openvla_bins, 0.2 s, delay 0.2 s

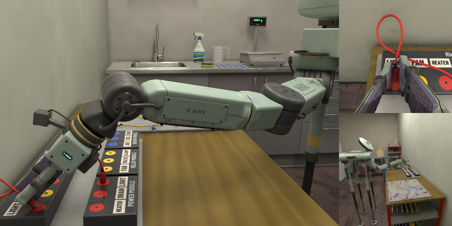R -254 142 538, -71 70 13, -9 -27 96, 12. Base. Camera 357, 0 -96 -27

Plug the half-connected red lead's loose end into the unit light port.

131 128 128 128 128 128 23 128 128 128
